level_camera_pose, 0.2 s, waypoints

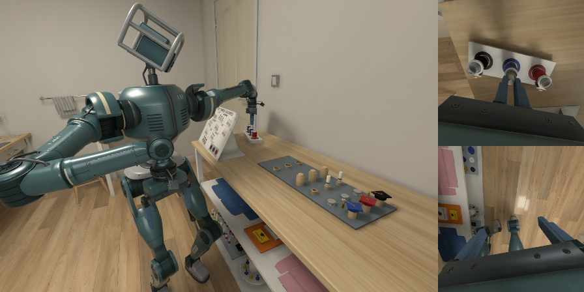R -159 376 473, 0 100 0, -73 0 -68, 110. L 234 363 1464, -1 100 0, 7 0 -100, 13. Base. Camera 484, -2 34 94, 100 5 0
R460594368500600500427500432110 L558591616499600500507500400013 B500500500

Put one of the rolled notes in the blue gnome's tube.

L558591616499600500507500400011
